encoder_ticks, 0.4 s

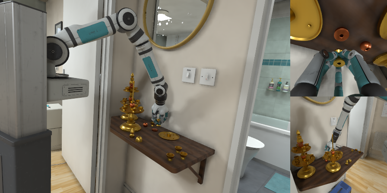R joints 35 52 96 49 25 -124, 611 -282 50, 38 13 -92, 63 69 36, 12, tips 0 -14 146, 14 -4 147, 9 11 146, -9 11 145, -13 -4 146. Torso joints 732. Base. Camera -397 -694 384, 87 46 -16, 48 -87 9
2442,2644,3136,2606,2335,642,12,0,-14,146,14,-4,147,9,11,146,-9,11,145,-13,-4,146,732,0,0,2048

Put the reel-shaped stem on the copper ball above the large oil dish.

2425,2472,3266,2463,2358,792,0,0,1,137,-9,0,132,-4,-6,132,3,0,136,9,1,131,732,0,0,2048
